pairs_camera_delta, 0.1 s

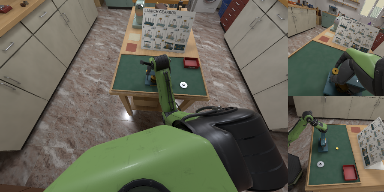R 26 -173 659, -28 39 88, 18 -88 44, 15, tips 15 26 124, 15 69 125, 6 43 71, -10 40 64. Base. Camera 639, 0 -45 -89

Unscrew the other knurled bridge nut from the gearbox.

position x=+2 y=+1 z=+0 rotation rx=+0.5 ry=-6.4 rz=+25.1 grip=-5 thumb thumb_x=+0 thumb_y=+4 thumb_z=+0 index index_x=+0 index_y=-2 index_z=+0 middle middle_x=-1 middle_y=+0 middle_z=+4 ring ring_x=+0 ring_y=+0 ring_z=+2
